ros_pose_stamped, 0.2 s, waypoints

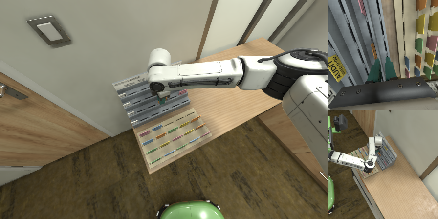R 816 182 117, 0 0 -100, -93 -36 0, 16. Base. Head -4 62. Camera 506 190 595, 47 -4 -88, -8 -100 0
pose: {position: {x: 0.8162, y: 0.1824, z: 0.1174}, orientation: {x: -0.825, y: 0.565, z: 0.000, w: 0.001}}
gripper: {position: 0.0159}
base: {forward: 0.0000, left: 0.0000, turn_left: 0.000}
head: {pan: -0.076, tilt: 1.081}

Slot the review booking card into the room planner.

pose: {position: {x: 0.7665, y: 0.1962, z: 0.1060}, orientation: {x: -0.826, y: 0.564, z: 0.002, w: 0.000}}
base: {forward: -0.0001, left: 0.0000, turn_left: 0.000}
head: {pan: -0.077, tilt: 1.081}
